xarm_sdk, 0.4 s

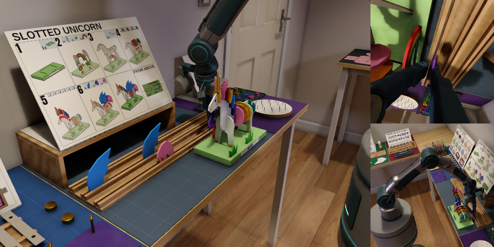R 589 -232 59, -5 -27 -96, 98 -18 0, 11. Base. Camera 245 666 471, 40 -82 -41, -90 -45 0
arm.set_servo_cartesian([588.7, -231.7, 58.8, 179.9, 16.0, 79.6])
arm.set_gripper_position(104)
base.move(0.0, 0.0, 0.0)

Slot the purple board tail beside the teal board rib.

arm.set_servo_cartesian([588.7, -231.9, 61.0, 179.7, 16.0, 79.6])
arm.set_gripper_position(0)
base.move(0.1, 0.0, 0.0)
